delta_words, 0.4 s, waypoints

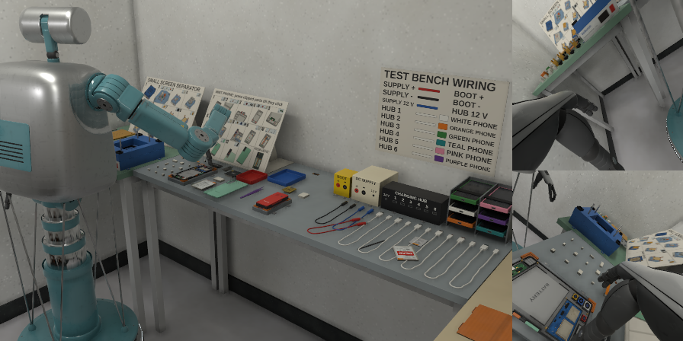R -229 696 1962, -2 100 -5, -72 2 70, 96, tips 15 -11 123, 21 106 124, 4 102 125. L -931 823 1856, 0 100 0, -44 0 -90, 96, tips 15 12 123, 21 -106 124, 4 -106 125. Base. Camera 1543, 0 36 93, 100 1 0

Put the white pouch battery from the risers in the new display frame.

R right 1 up 3 near 8 close 14t500513501i500487501m500493500 B500500500
